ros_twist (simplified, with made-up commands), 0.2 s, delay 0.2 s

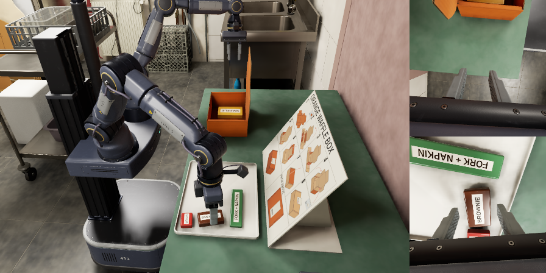R 470 -490 42, 0 0 -100, 26 -97 0, 63. L 506 340 184, 0 -26 -96, -100 -1 0, 36. Base. Camera 546 -1113 744, -11 81 -57, 99 11 -4

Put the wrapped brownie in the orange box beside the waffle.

right_twist: {linear: {x: 0.000, y: 0.000, z: -0.010}, angular: {x: 0.00, y: 0.00, z: 0.00}}
right_gripper: {position: 0.063}
left_twist: {linear: {x: 0.000, y: 0.000, z: 0.000}, angular: {x: 0.00, y: 0.00, z: 0.00}}
left_gripper: {position: 0.036}
cmd_vel: {linear: {x: 0.000, y: 0.000}, angular: {z: 0.00}}
